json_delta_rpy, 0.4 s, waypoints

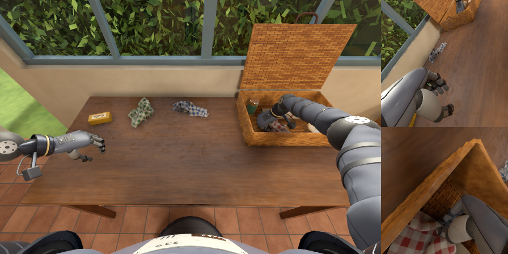R 629 -430 34, 18 -47 -87, 1 88 -47, 1, tips 16 33 126, 20 49 125, 4 50 125, -12 48 122, -27 49 109. L 377 356 203, 6 -5 -100, -70 71 -8, 30, tips 15 -25 124, 21 -70 125, 4 -70 125, -13 -70 122, -28 -72 109. Base. Head 0 52. Camera 126 0 692, 62 0 -79, 0 -100 0

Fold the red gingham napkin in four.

{"right": {"position": {"x": -0.1, "y": 4.8, "z": -2.1}, "rotation": {"roll": -0.2, "pitch": 0.0, "yaw": 0.1}, "grip": 0.00, "thumb": {"thumb_x": 0.9, "thumb_y": 19.3, "thumb_z": -6.2}, "index": {"index_x": -0.2, "index_y": -9.7, "index_z": -3.7}, "middle": {"middle_x": 0.3, "middle_y": -4.0, "middle_z": -2.0}, "ring": {"ring_x": 0.0, "ring_y": -0.2, "ring_z": -0.1}, "little": {"little_x": -0.3, "little_y": 0.4, "little_z": 0.0}}, "left": {"position": {"x": -0.4, "y": -0.6, "z": -0.1}, "rotation": {"roll": 0.4, "pitch": 0.4, "yaw": -0.7}, "thumb": {"thumb_x": -0.1, "thumb_y": -0.1, "thumb_z": 0.0}, "index": {"index_x": -0.1, "index_y": -1.1, "index_z": 0.1}, "middle": {"middle_x": 0.5, "middle_y": 0.4, "middle_z": 0.5}, "ring": {"ring_x": 0.4, "ring_y": 0.5, "ring_z": -0.2}, "little": {"little_x": -0.5, "little_y": 0.6, "little_z": 0.5}}, "base": {"forward": 0.3, "left": 0.0, "turn_left": 0.0}, "head": {"pan": -0.2, "tilt": 0.0}}
